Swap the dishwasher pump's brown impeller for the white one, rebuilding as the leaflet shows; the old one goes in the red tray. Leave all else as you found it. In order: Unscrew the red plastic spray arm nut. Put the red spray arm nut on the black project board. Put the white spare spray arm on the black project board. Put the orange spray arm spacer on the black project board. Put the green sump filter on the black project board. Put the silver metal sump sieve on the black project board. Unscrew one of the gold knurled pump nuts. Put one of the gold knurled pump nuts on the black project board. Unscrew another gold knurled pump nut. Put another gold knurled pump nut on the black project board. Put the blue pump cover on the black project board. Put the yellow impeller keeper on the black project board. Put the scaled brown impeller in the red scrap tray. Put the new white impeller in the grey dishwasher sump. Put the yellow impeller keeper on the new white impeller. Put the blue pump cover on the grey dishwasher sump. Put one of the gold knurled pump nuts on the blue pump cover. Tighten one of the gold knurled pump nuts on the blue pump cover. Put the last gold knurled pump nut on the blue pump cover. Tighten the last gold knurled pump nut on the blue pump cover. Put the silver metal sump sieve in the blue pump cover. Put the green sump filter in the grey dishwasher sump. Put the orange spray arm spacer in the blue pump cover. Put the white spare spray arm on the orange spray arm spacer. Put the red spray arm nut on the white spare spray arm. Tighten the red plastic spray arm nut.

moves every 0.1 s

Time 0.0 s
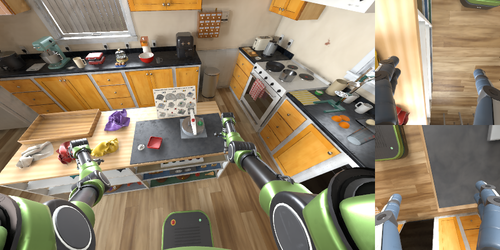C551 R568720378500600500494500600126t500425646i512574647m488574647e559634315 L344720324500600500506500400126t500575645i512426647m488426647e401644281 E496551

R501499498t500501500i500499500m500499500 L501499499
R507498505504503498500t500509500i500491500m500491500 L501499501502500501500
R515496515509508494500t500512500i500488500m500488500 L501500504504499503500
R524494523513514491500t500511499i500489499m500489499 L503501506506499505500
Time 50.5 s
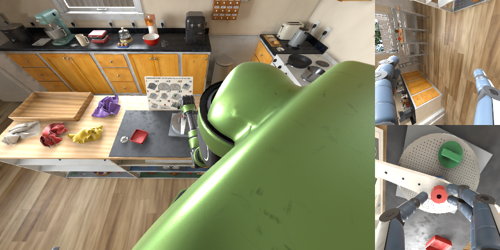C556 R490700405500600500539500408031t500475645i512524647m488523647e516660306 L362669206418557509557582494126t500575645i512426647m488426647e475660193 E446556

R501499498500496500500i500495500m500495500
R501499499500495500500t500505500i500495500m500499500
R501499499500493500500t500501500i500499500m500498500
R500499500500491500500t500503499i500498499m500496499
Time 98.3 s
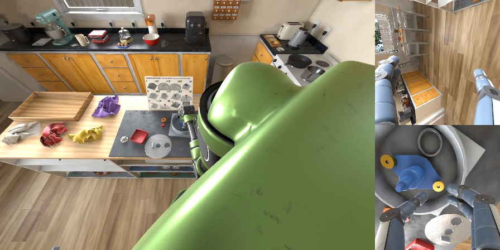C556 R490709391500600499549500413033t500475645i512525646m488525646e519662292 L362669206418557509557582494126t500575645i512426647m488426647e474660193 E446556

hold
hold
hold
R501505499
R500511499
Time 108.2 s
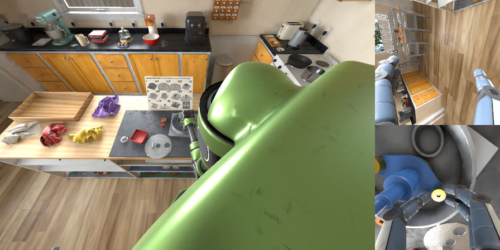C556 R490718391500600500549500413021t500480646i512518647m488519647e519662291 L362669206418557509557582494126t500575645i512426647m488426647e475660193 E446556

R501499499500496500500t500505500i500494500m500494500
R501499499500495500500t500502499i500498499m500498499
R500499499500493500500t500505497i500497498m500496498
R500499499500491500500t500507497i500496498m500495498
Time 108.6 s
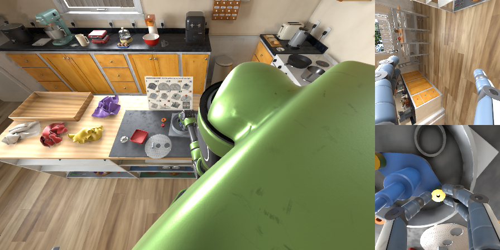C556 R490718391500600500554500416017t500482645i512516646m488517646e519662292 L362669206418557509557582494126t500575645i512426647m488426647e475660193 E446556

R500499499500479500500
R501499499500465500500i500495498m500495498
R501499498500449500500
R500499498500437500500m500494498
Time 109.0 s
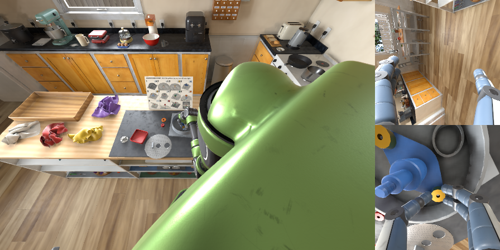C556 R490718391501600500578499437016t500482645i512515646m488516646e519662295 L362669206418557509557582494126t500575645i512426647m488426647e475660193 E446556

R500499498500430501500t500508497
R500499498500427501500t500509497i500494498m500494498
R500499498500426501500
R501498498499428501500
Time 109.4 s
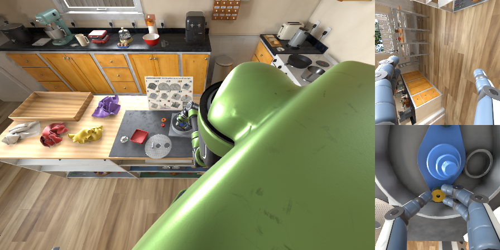C556 R490718390501600501597499523015t500483645i512515646m488516646e518660306 L362669206418557509557582494126t500575645i512426647m488426647e475660193 E446556

R501498498499447501500
R501498498499470500500
R501499498499488500500t500507498i500495499m500495499
Rt500506498i500497499m500496499
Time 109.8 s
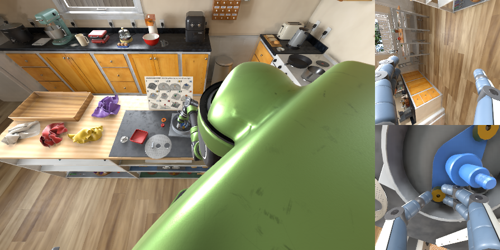C556 R490718390500600501583500556015t500483645i512515646m488516646e517657314 L362669206418557509557582494126t500575645i512426647m488426647e475660192 E446556

hold
Ri500496499
R501499499500501500500t500503499i500497499m500497499
R501499499500503500500t500501500i500499500m500499500
R501499499500513500500t500499500i500501500m500501500
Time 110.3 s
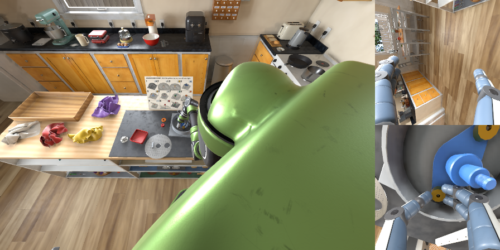C556 R490718390500600500583500556016t500482645i512516646m488516646e517657314 L362669206418557509557582494126t500575645i512426647m488426647e475660193 E446556

R500499499500531500500t500497500i500503500m500503500
R500499499500550500500t500496500i500504500m500504500
R500499500500563500500
R500499500500570500500t500499500i500503500m500503500
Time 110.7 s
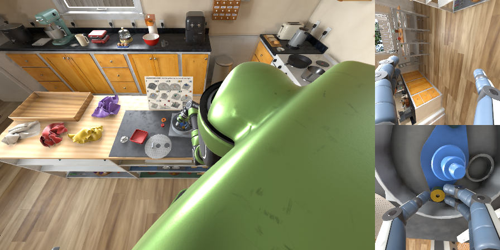C556 R490718390500600500597500523023t500479645i512519646m488519646e518660307 L362669206418557509557582494126t500575645i512426647m488426647e475660193 E446556

R500499500501573500500t500499500
R500499499501573500500i500502500
R500498500502572500500
R500498500502563501500
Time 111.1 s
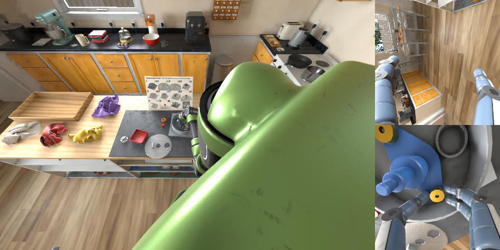C556 R490718390501600498577498436027t500477645i512521646m488521646e519662295 L362669206418557509557582494126t500575645i512426647m488426647e475660193 E446556

R500498501503542501500
hold
hold
R500499500
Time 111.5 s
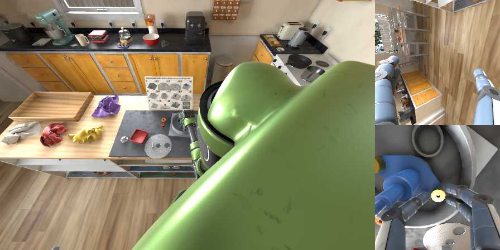C556 R490718391500600500549500413027t500477645i512522646m488522646e519662292 L362670206418557509557582494126t500575645i512426647m488426647e475660193 E446556

hold
Rt500502500i500498500m500498500
R501499499500499500500t500505500i500496500m500495500
R501499499500498500500i500496500
R501499499500497500500t500505500i500496500m500495500
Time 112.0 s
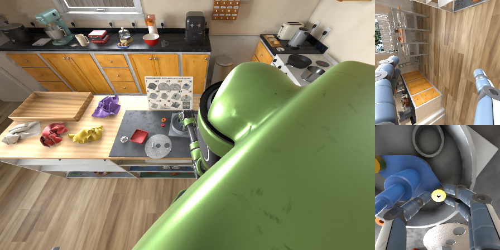C556 R490718391500600500550500413020t500481645i512519646m488518647e519662291 L362669206418557509557582494126t500575645i512426647m488426647e475660193 E446556

R500499499500495500500t500504500i500496500m500498500
R500499499500494500500t500501500i500501500m500499500
R501500499500491500500t500503498i500498499m500496498
R501500498500481500500t500506497i500496498m500494498
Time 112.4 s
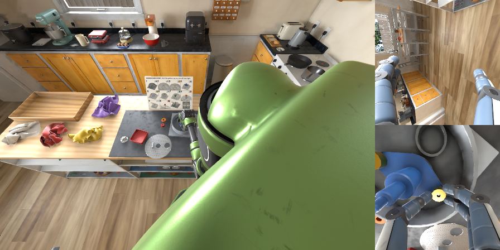C556 R490718391500600500555500417018t500483646i512517646m488517647e519662292 L362669206418557509557582494126t500575645i512426647m488426647e475660193 E446556

R501500498500466500500
R500499498500450500500
R500499498500438500500t500508497
R500499498500431500500i500496499m500494498
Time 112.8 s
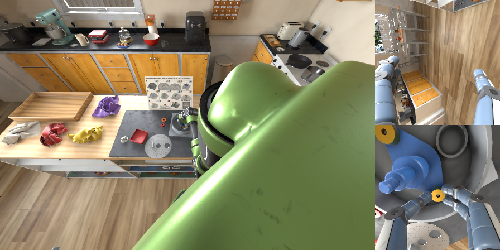C556 R490718391501600500582499443016t500483645i512516646m488516646e519662296 L362669206418557509557582494126t500575645i512426647m488426647e475660193 E446556

R500499498500427501500t500509497
R501499498499426501500
R501499498499427501500i500496499
R501499498499445501500
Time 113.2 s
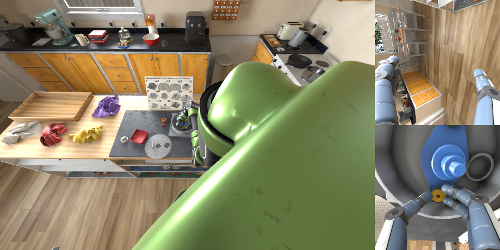C556 R490718390501600501595499531015t500483645i512516646m488516646e518659309 L362669206418557509557582494126t500575645i512426647m488426647e475660193 E446556

R501498498499467501500
hold
hold
R501499499t500506498i500497499m500496498
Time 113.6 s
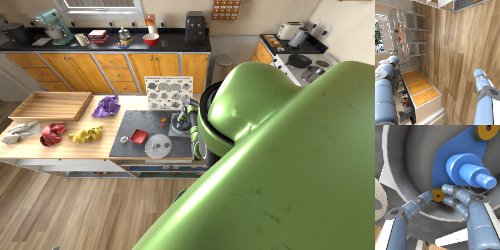C556 R490718390499600501583500556015t500483645i512516646m488516646e517657314 L362669206418557509557582494126t500575645i512426647m488426647e475660193 E446556

hold
R501499499500501500500t500504499i500498500m500497499
R501499499500503500500t500501500i500499500m500499500
R501499499500511500500t500499500i500501500m500501500
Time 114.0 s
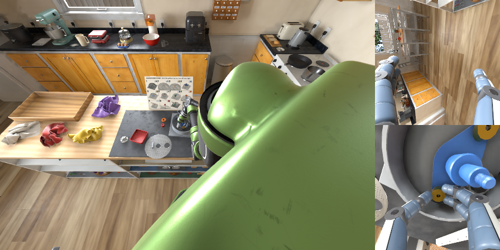C556 R490718390499600500584500555017t500482645i512516646m488517646e517657314 L362669206418557509557582494126t500575645i512426647m488426647e475660193 E446556

R501499499500529499500t500498500i500503500m500502500
R500499499500548500500t500497500i500504500m500503500
R500499500500562500500m500503500
R500499500500570501500t500498499
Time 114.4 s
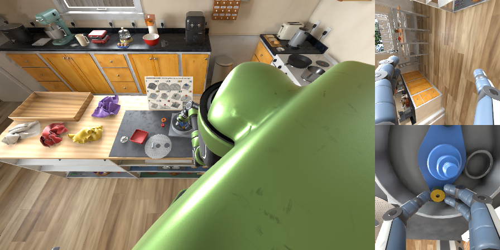C556 R490718390501600500600499505023t500479645i512520646m488520646e518659307 L362669206418557509557582494126t500575645i512426647m488426647e475660193 E446556

R500499500501572501500
R500499499501573500500m500501500
R500499500501572500500t500499500i500501500m500501500
R500498500502565501500t500499501m500501500
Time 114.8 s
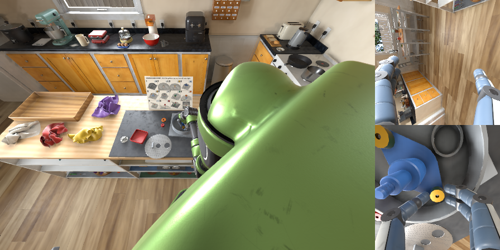C556 R490718390501600498572498430026t500478644i512520646m488521646e519662295 L362669206418557509557582494126t500575645i512426647m488426647e475660193 E446556

R500498501503544501500i500501500
hold
R500499500i500501500
hold
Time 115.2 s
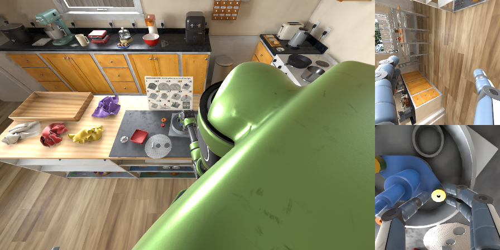C556 R490718391500600501549501413027t500477645i512521646m488521646e519662291 L362669206418557509557582494126t500575645i512426647m488426647e475660193 E446556

hold
R500499499500499500500t500501500i500499500m500499500
R500499499500498500500t500505500i500496500m500496500
R501499499500497500500
R501500499500495500500t500505500i500496500m500496500
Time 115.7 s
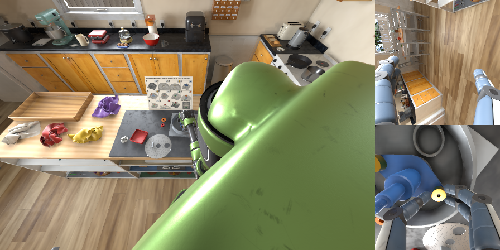C556 R490718391500600501550501414021t500481645i512519646m488519646e519662291 L362669206418557509557582494126t500575645i512426647m488426647e475660193 E446556

R501500499500493500500t500505500i500496500m500496500
R501499499500490500500t500499500i500496500m500501500
R501499498500478500500t500502499i500499500m500499500
R500500498500463500500t500506498i500497499m500496499
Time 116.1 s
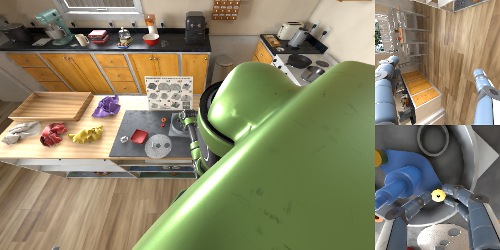C556 R490718391500600500560500420018t500481646i512516647m488518647e519662292 L362670206418557509557582494126t500575645i512426647m488426647e475660193 E446556

R500500499500447500500t500509497i500495498m500494498
R500500498500436500500t500506498i500498499m500497499
R500499498500430500500t500506498i500498499m500496499
R500499498500427500500t500507498i500497499
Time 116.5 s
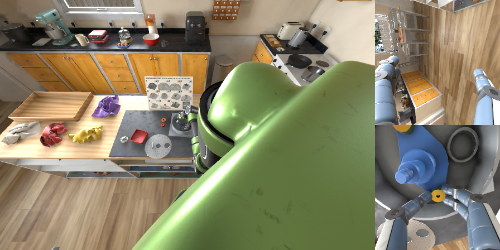C556 R490718390501600501596499473016t500482645i512516646m488517646e519661300 L362669206418557509557582494126t500575645i512426647m488426647e475660193 E446556

R501499498499426501500t500508497m500495498
R501499498499429501500t500509497i500495498m500494498
R501499498499449501500
Rm500494498
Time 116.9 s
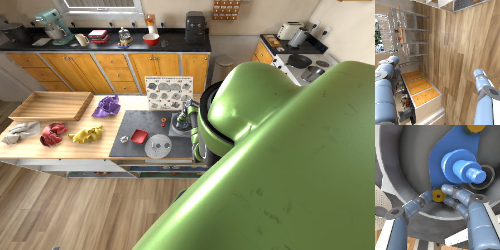C556 R490718390500600501587500549016t500483645i512515646m488517646e517658312 L362669206418557509557582494126t500575645i512426647m488426647e475660193 E446556

R501499499499490500500t500507497i500496499m500495498
Rt500506498i500498499m500496499
Ri500497499
Rt500508498i500496499m500495499
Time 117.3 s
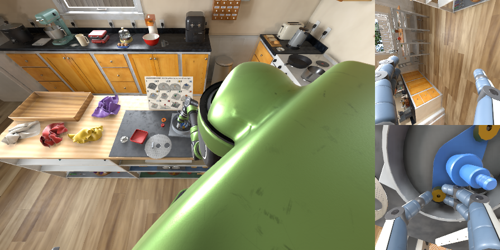C556 R490718390500600500583500556016t500483645i512516646m488517646e517657314 L362669206418557509557582494126t500575645i512426647m488426647e475660193 E446556

R501499499500501500500t500504499i500498499m500497499
R501499499500503500500t500500499i500499500m500499500
R501499499500514500500t500498500i500501500m500501500
R501499499500533500500t500497500i500503500m500503500
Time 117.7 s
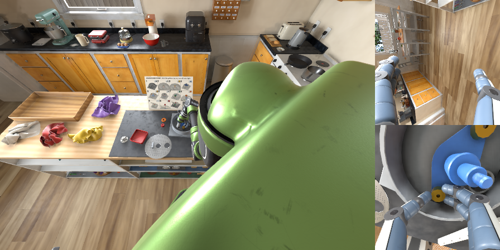C556 R490718390500600500585500553018t500481645i512516646m488518647e517657314 L362669206418557509557582494126t500575645i512426647m488426647e475660193 E446556

R500499499500552500500t500497500i500504500m500504500
R500499499501564500500m500503500
R500499500501570500500
R500499500501573500500
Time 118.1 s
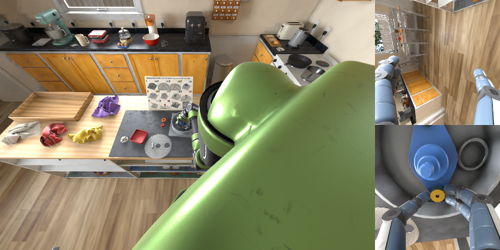C556 R490718390501600499598499481025t500479645i512520646m488521647e518660303 L362669206418557509557582494126t500575645i512426647m488426647e475660193 E446556

R500499500501573501500
R500499500502572501500t500499500i500501500
R500498500502561501500
R500498501502539501500i500501500
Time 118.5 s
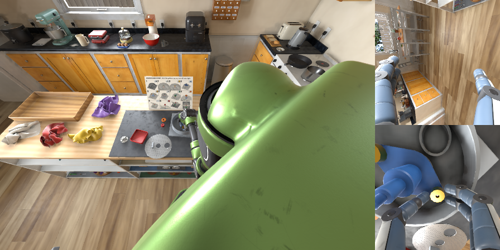C556 R490718391500600499557499418026t500478645i512521646m488521647e519662293 L362670206418557509557582494126t500575645i512426647m488426647e475660193 E446556

R500498501502519500500
Ri500501500m500501500
Rt500499500
hold
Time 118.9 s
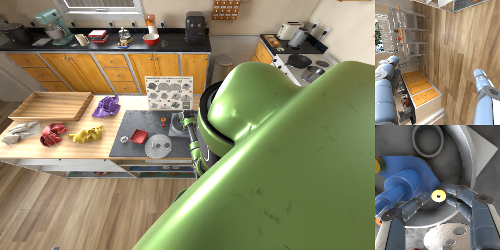C556 R490718391500600500549500413027t500477645i512522646m488522647e519662291 L362669206418557509557582494126t500575645i512426647m488426647e475660193 E446556

Rt500503500i500498500m500497500
R500499499500499500500t500504500i500496500m500495500
R500499498500498500500t500504500m500495500
R501499499500496500500t500504500i500496500m500495500
R501499499500495500500t500504500i500496500m500495500
